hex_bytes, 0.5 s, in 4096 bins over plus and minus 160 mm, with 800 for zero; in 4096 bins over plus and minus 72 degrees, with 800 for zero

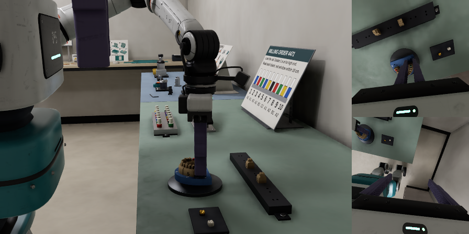R -78 14 352, 0 100 0, 17 0 -98, 128. L 49 283 710, 0 100 0, -10 0 -100, 16. Base. Camera 336, 0 23 97, 100 2 0

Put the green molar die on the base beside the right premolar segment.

8008008008008008000007FE80282B800800800C14800800800
